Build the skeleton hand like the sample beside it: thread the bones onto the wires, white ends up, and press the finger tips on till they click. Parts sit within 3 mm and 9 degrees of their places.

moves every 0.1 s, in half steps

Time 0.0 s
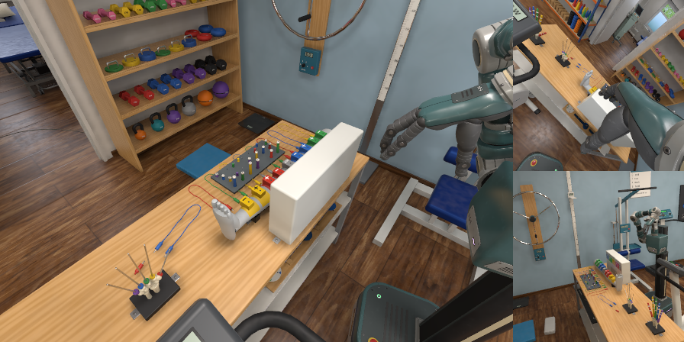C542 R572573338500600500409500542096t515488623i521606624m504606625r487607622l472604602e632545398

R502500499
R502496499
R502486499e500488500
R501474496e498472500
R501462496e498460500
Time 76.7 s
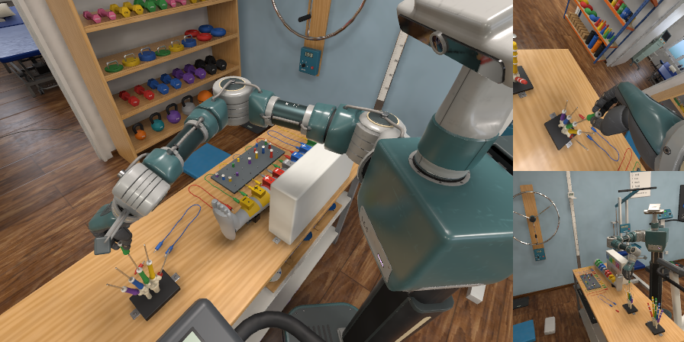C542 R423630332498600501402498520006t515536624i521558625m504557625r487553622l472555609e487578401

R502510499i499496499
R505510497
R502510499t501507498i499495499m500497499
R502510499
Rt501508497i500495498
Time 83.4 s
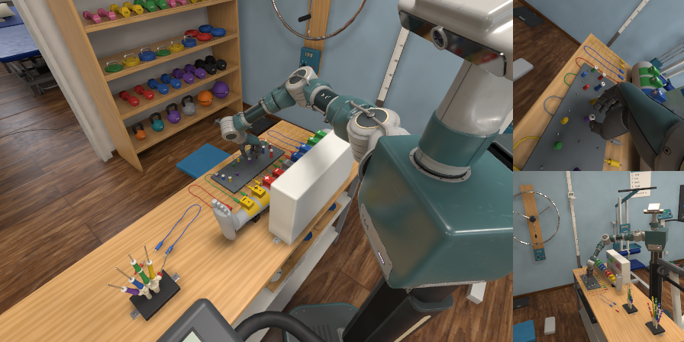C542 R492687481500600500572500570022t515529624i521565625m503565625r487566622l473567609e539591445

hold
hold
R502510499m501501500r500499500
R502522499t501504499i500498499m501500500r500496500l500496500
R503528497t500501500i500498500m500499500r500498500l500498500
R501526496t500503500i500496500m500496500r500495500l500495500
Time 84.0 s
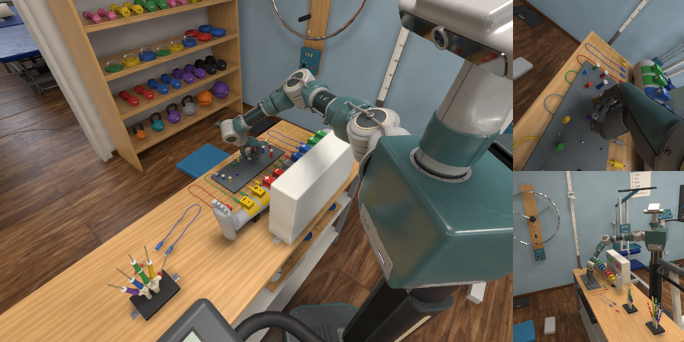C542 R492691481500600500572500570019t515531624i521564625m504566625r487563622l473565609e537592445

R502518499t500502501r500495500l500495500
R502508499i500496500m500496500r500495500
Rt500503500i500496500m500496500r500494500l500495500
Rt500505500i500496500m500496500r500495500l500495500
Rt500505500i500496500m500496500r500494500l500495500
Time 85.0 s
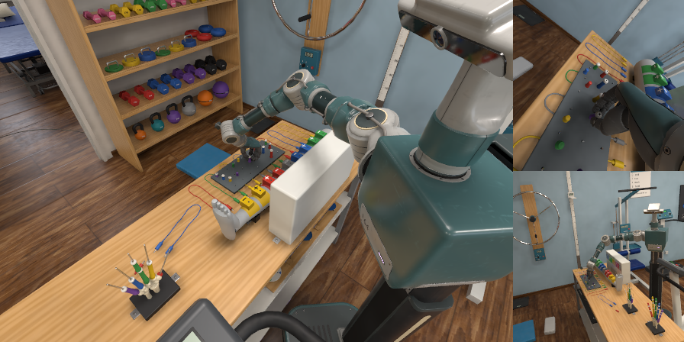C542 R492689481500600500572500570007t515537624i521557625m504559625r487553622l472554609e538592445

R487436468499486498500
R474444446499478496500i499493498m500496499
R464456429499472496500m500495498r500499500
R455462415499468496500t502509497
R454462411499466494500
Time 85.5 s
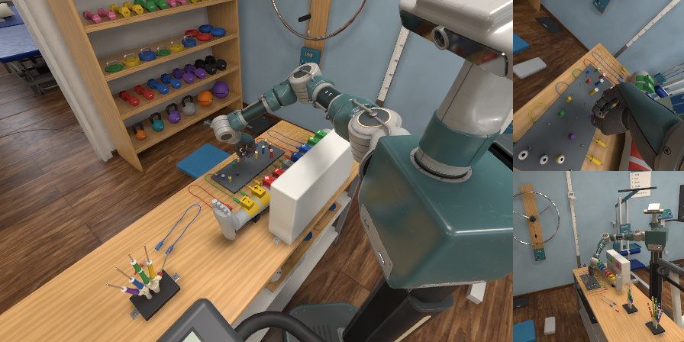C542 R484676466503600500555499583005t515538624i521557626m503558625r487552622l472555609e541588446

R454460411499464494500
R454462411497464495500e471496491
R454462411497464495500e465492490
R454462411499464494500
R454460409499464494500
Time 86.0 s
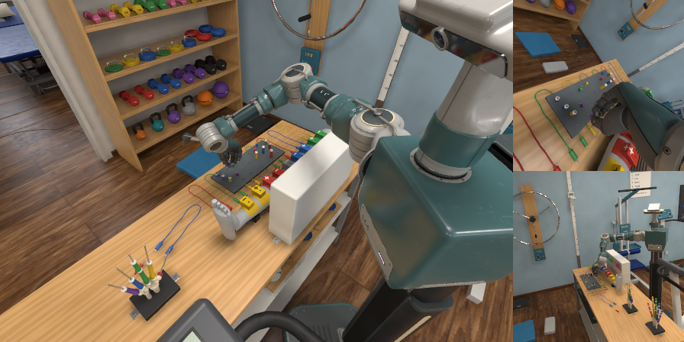C542 R471666443509600501525497597005t515538624i521557626m503558625r487552622l472555609e532587443

R454462409497464495500
R454462409497464495500
R454462409499464494500
R454462411499464494500
R452466410497464495500e448490469
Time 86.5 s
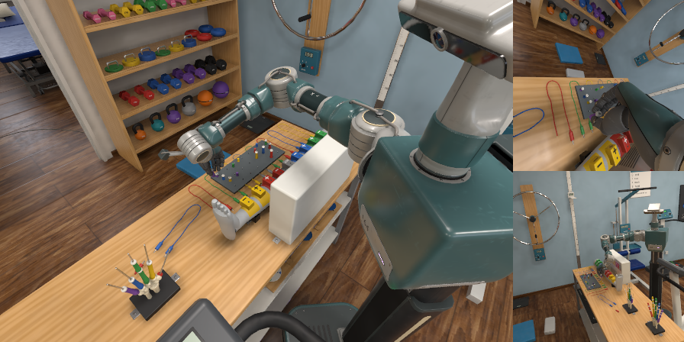C542 R458656419514599503491498600005t515538624i521557626m503558625r487552622l472555609e520587437

R452468410497464495500e445488464
R452470408499464496500e444492460
R452474408499464494500e446492458
R450476410498464493500e447490454
R448480409497464495500e448492450
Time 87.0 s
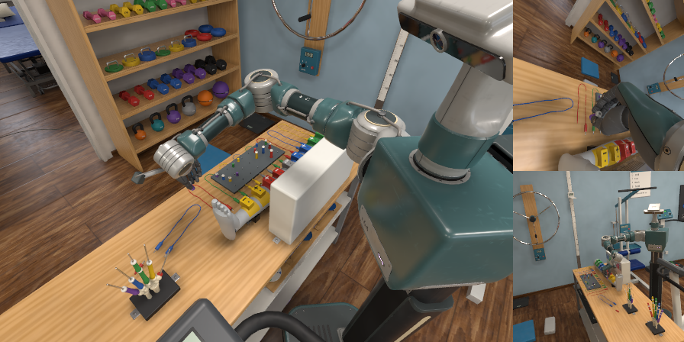C542 R446649398517598507462500592005t515538624i521557626m503558625r487552622l472555609e504584426

R446482407499464496500e448494444
R448484407499464496500e449492440
R446486409497464495500
R446488409499464496500t501509497i499492497
R446490409499464496500
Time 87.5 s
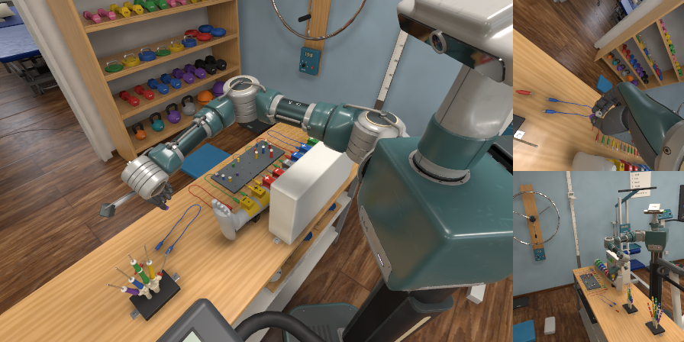C542 R430645371520597512431505572005t515538624i521557626m503558625r487552622l472555609e491582409

R446492407499464496500
R446492409497464495500
R446490409497464495500e467494424
R446490409499464496500
R446490409499464496500
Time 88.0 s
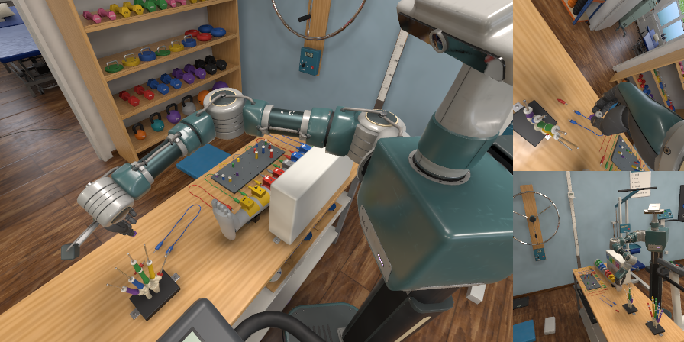C542 R414643347520596518412510546005t515537624i521557625m503558625r487552622l472555609e482581389

R452494408497464495500
R469494406497464495500
R488496406499466498500
R506496415499470498500e494498447
R517500428499474498500
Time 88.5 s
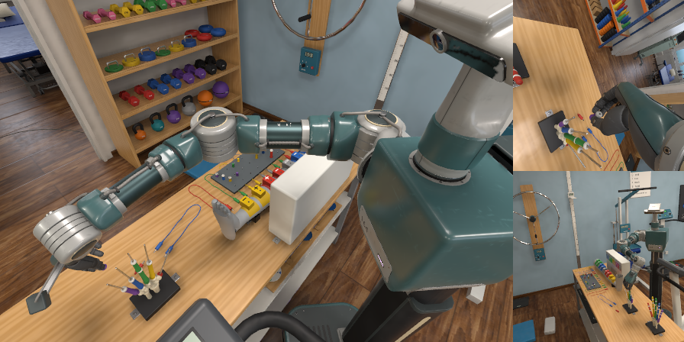C542 R407642323519596523402515516005t515537624i521557625m503558625r487552622l472555609e479582370

R518508453499482498500
R516520475499490498500
R508514492
R505506497
hold
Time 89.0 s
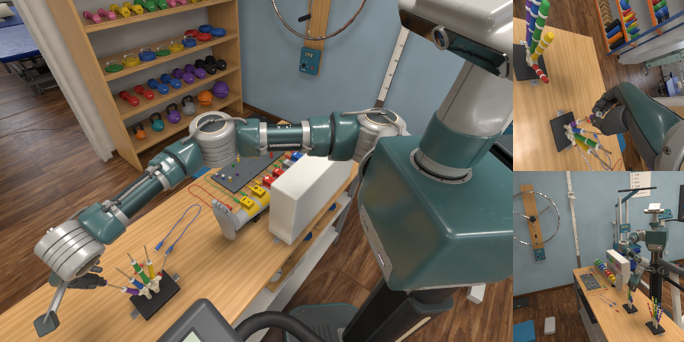C542 R410644317518596523402517507005t515537624i521557625m503558625r487552622l472555609e479583368

hold
R504500499500500502500
R504502499497500503500
R504506501495500503500
R503508503495500503500
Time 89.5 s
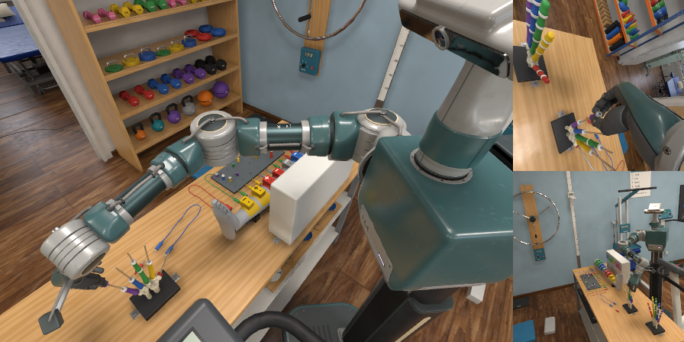C542 R410646317516596521401515506005t515537624i521557625m503558625r487552622l472555609e479584370

R504510501
R504510501
R504510501
R504508501
hold
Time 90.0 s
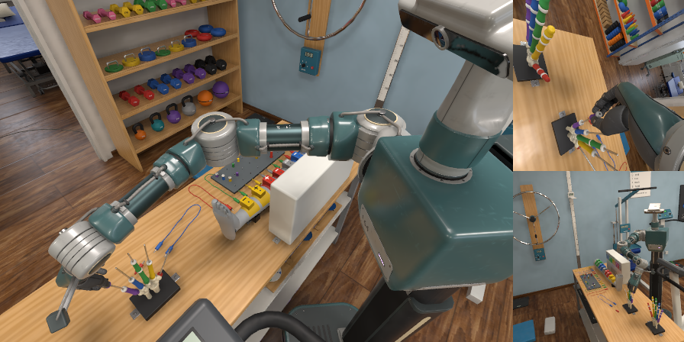C542 R410648318516597520401515506005t515537624i521557625m503557625r487552622l472555609e479586371

R504502499
hold
hold
R506510501
R509524504t500507498i500494498m501498499
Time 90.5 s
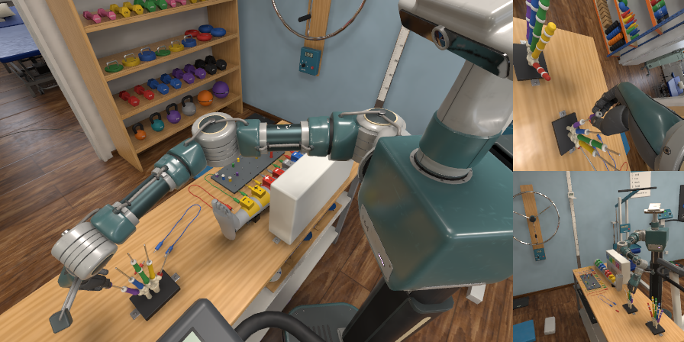C542 R411650318516597520401515506005t515537624i521557625m503558625r487552622l472555609e479586372

R512542509t500502500i500498500m500499500
R514550512t500499500i500501500m500501500r500501500e502520509
R512546509t501499500r500502500l500502500
R509532506t501501500i500499500m500499500r500499500l500499500
R508516502t500501500i500500499m500499500r500501500l500501500
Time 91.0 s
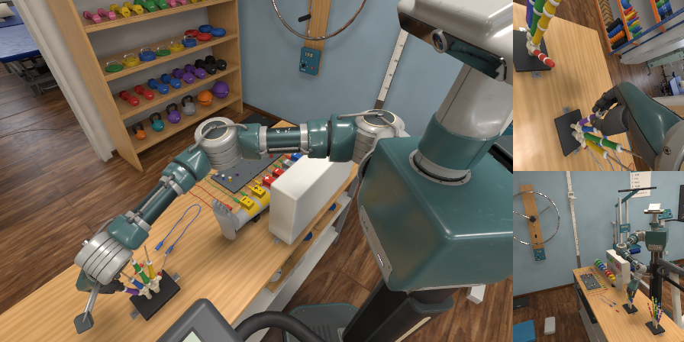C542 R413661321516597520401515506008t515536624i521558626m503559625r487553622l472555609e480591374

R504504499t500497500i500503500m500503500r500503500l500504500
R502500499t500495499i499505499m500505499r500505500l500505500
Ri499505500m500505499
Ri500502500m500502500r500505500l500504500
Rt500499500r500507500l500506500
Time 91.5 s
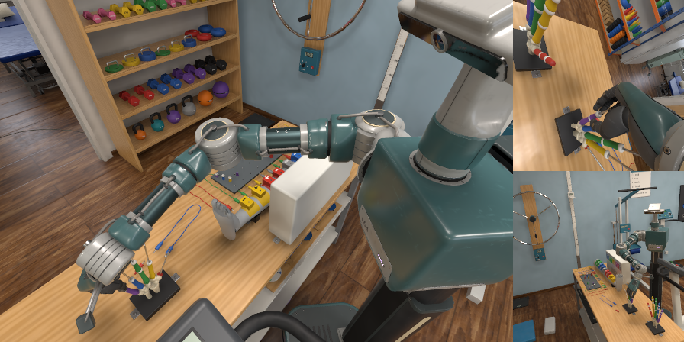C542 R413661321516597520401515506017t515531624i520563625m503564625r487559622l472561609e480592374

hold
Rt500500501
hold
R502498499
R502494499t500499500i500501500m501500500l501501500
R498478493
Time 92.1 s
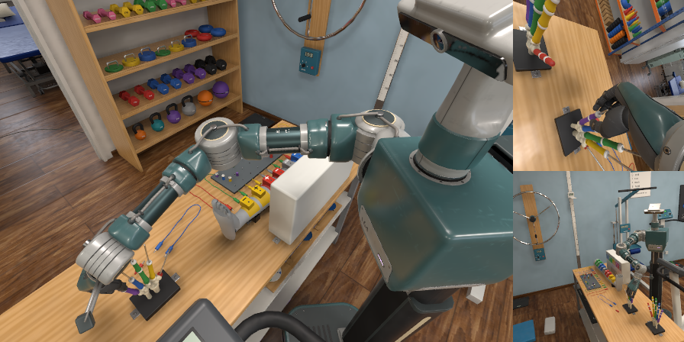C542 R413661321516597520401515506018t515531624i521563625m504563625r487564622l472566609e480591374

R493458488t500498500i500502500m500502500r500502500l500502500
R489436485
R487428487500502500500
R483440510500506500500t501499500i500501500l500501500
R482460539500510502500
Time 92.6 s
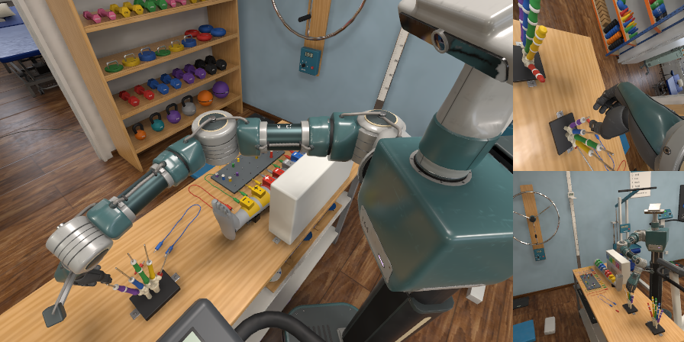C542 R409646321516597520402515509021t515529624i521565625m504565625r487566622l472568609e479585372

R485480570500514502500e503486538
R493492589499516504500e509490558
R515500598499520504500e516498578
R540502598499522504500e523498590
R556506594501520504500e529500591
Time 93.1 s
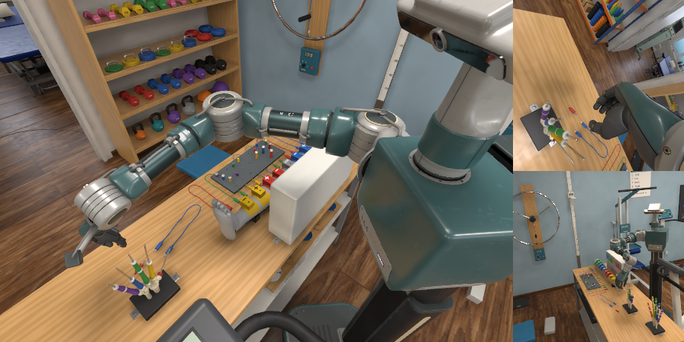C542 R412645345516597516404512525022t515528624i521565625m504565625r487566622l472568609e483583390

R560504591501520504500e536500589
R563506589499520504500e541502586
R563506589499520504500e549500586
R562506591499520504500e553502581
R562504591500520502500e556500575
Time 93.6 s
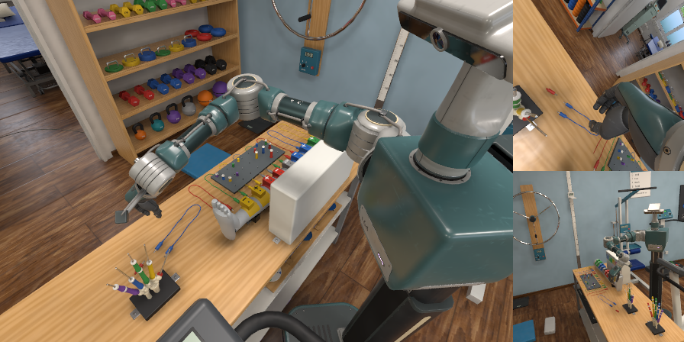C542 R427646367514598513409508541022t515528624i521565625m504565625r487566622l472568609e495582414

R563506589500520502500
R563506589501520504500
R563510589501520504500
R563512587500520502500
R563512587500520502500
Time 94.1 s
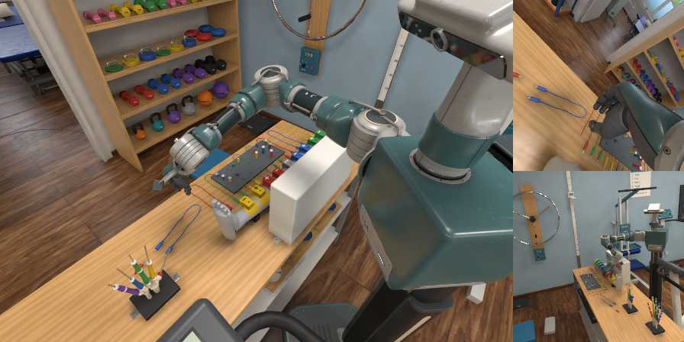C542 R445649394513599509419505559022t515528624i521565625m504565625r487566622l472568609e513584433

R565512588499520504500
R566514586499520504500e583494547
R566518586499520504500
R566518586499520504500
R566520586501520502500
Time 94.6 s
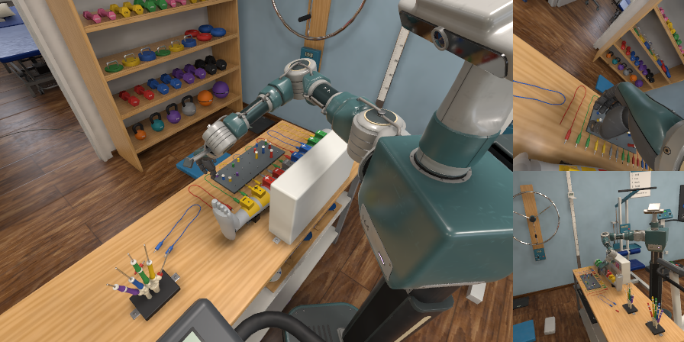C542 R462654417511599506431503573022t515528624i521565625m504565625r487566622l472568609e535584445

R568522584501520502500
R567522582499520504500
R568522584499520504500
R568522584499520504500
R568524584499520504500
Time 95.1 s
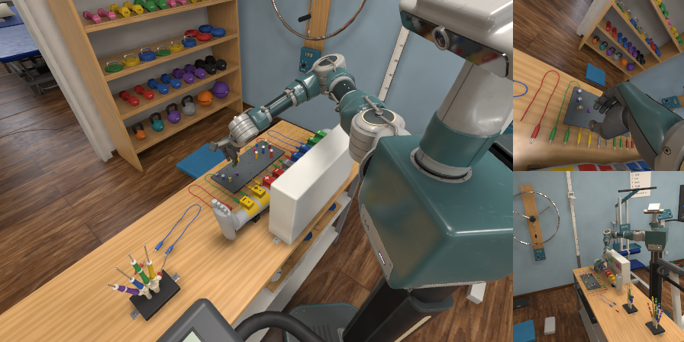C542 R479660440508600503446502584022t515528624i521565625m504565625r487566622l472568609e558582449

R568524584501520504500
R567522582501520504500e570492498
R567522582499520504500e564496497
R566522584499520504500
R568522584499520504500
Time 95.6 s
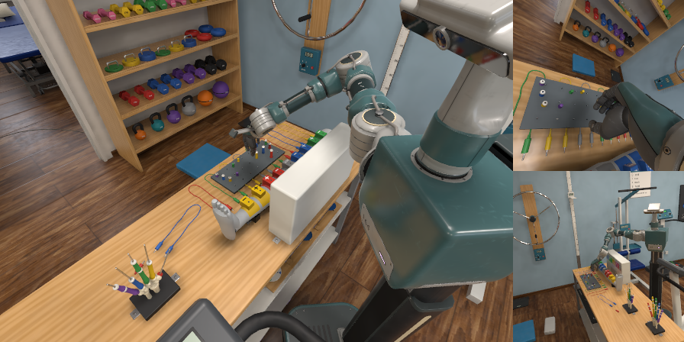C542 R497666463505600501462501593022t515528624i521565625m504565625r487566622l472568609e576580449

R569524582501520504500
R567522582501520504500
R567522582499520504500e531498493
R563522579499520504500e526504494
R554532567501516504500
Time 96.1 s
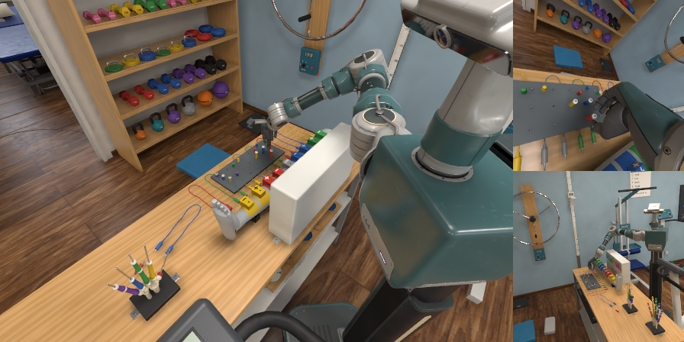C542 R512672483501600500478501598022t515528624i521565625m504565625r487566622l472568609e586578447

R541544551501512502500
R524548530
R508542510500504500500
R502524500
hold
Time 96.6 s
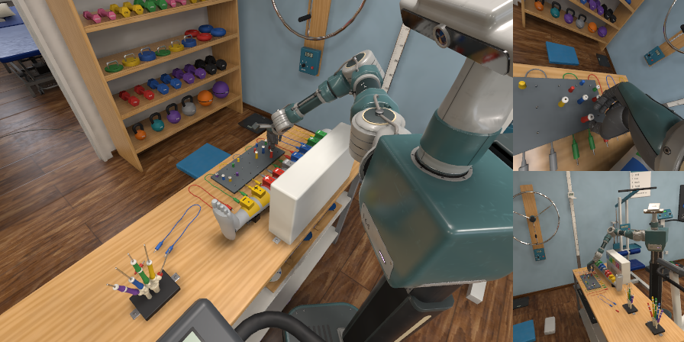C542 R518683491500600499484501599022t515528624i521565625m504565625r487566622l472568609e582580448

hold
hold
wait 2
R499500498
hold
hold
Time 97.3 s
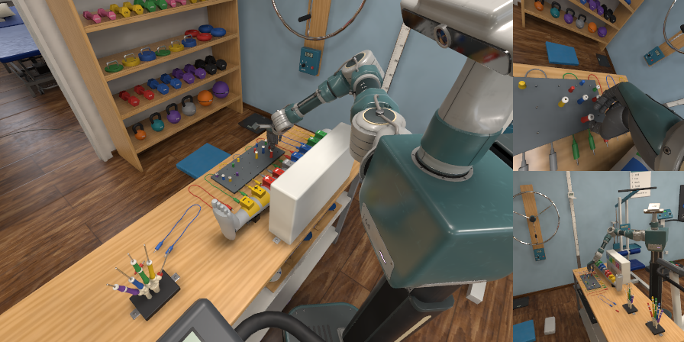C542 R518683491500600499484501599022t515528624i521565625m504565625r487566622l472568609e582580448

R499498498
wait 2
R501510496t500501500i500499500m500499500l500499500
R501524496t500503500i500497500m500498500r500496500l500497500
R500530498i500499500m501500500l500496500
R500528498t500507498i500497499m500499500r500495500l500495500
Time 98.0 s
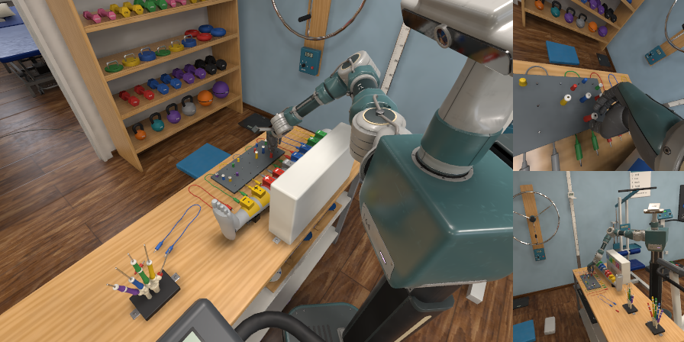C542 R518687491500600499484501599019t515530624i521564625m504564625r487564622l472566609e578581448

R501520496t500504500i500496500m500496500r501496500l500496500
R501510496t500504500r500494500l500495500e481498504
Ri500497501m500496501r500494500l500495500e487496503
Rt500503500i500495500m500495500r500494500l500494500
Rt500504500i500494500m500495500r500494500l501494500
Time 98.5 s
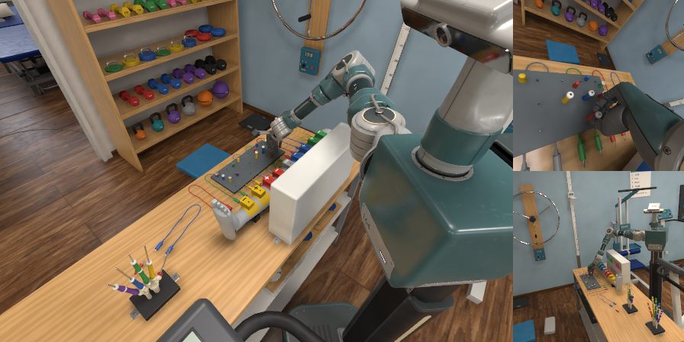C542 R518690491500600499484501599010t515535624i521560626m504560626r487556622l472559609e575581449

Rt500501499i500498499m500499499r500498500l501497500
R500496498t500506498i500498499m500499499
R500480498t501510496i500496498
R499460496500498502500t501512496i500495498m500497499
R496444485t501510497
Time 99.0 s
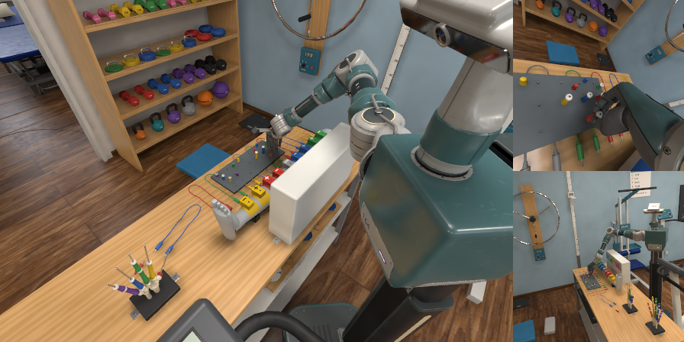C542 R517686491500600499484501599005t516538623i521557625m503560626r487553622l473555609e579580448

R484440471499498504500t500508498i499495498m501495498
R468450453497496505500m501494498
R453464437494494507500
R444472427494494509500r500499499l500499500
R439474421491494510500
